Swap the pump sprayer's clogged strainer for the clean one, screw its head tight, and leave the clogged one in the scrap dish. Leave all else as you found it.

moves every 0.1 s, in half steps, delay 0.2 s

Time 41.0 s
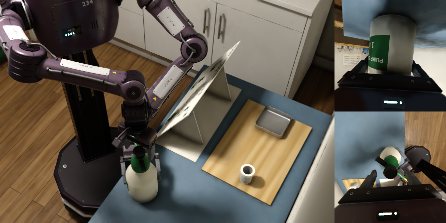C552 R476811453500600500420500560078e406720466 L477852449512534407599500513106e522782545

R497500500501614498500e503500502
R496504502500616500500
R496512502500616500500e506516499
R497536500500614500500e507530497
R499554502500610500500e511554495
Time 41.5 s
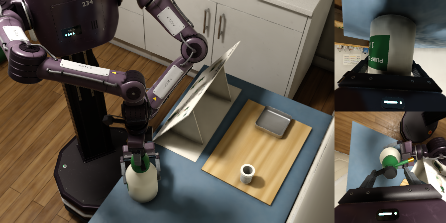C552 R476813453500600500529500596078e406721466 L477852449512534407599500513106e522782545

R498558503501588498500e506556495
R496548502500562500500
R494530501500532500500
R496514502498510499460
R497504500498502499460
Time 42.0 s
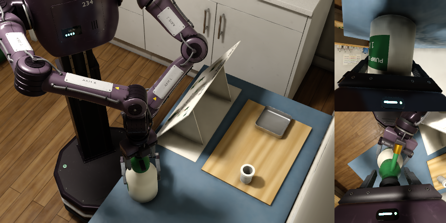C552 R476826453500600500585500553078e407733465 L477852449512534407599500512106e522783545

R498498503500498500460
hold
hold
R497498500501500498460
R496498502501500498490
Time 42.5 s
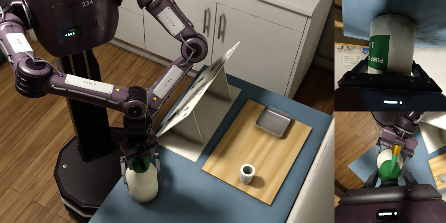C552 R476827453500600500585500553060e407733465 L477852449512534407599500513106e522783545

R498498503500500500490
R498500503500496500490
R499498502501478498500
R497498500501454498500
R499498502500424500500
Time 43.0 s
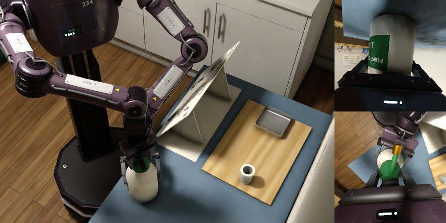C552 R476827453500600500581500559060e407733465 L477852449512534407599500513106e522783544

R498498503500402500500e509472509
R498498503500394500500
R498498503500390500500
R496498502500390500500
R496498502500390500500e516468516
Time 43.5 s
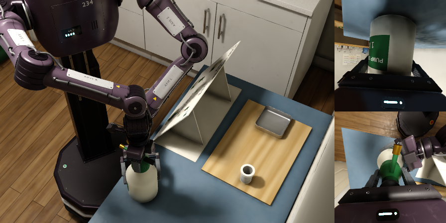C552 R476827453500600500504500600060e409726467 L477852449512534407599500513106e522783545

R497498500500390500500e515480513
R497498500500392500500e508496506
R497498500500392500500e503502502
R497498500500390500500e505500503
R497498500498390499500e503500502
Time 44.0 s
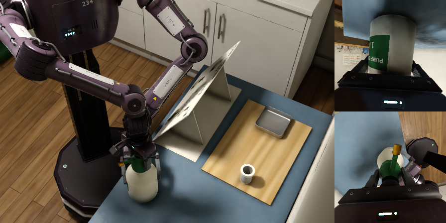C552 R476826453500600500415500553060e410721469 L477852449512534407599500513106e522782545

R496498502498392499500e504506501
R496498502498390499500e504506501
R497498500498390499500e506504502
R497498500498392499500e506506502
R497498500498392499500e504506501
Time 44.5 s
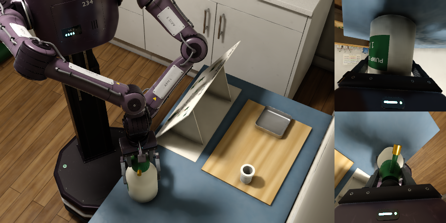C552 R476826453500600500412500452060e410720469 L477852449512534407599500513106e522782545

R497498500498390499500e502502501
R497498500498390499500e506506502
R499498502498390499500e506506502
R497498500498396499500e503500502
R497498500498418499500e503500502
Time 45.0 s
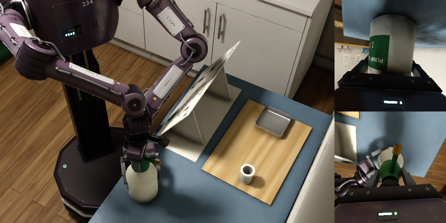C552 R476826453500600500498500400060e410720469 L477852449512534407599500513106e522782545

R499498502498446499518
R499498502498474499500
hold
hold
hold
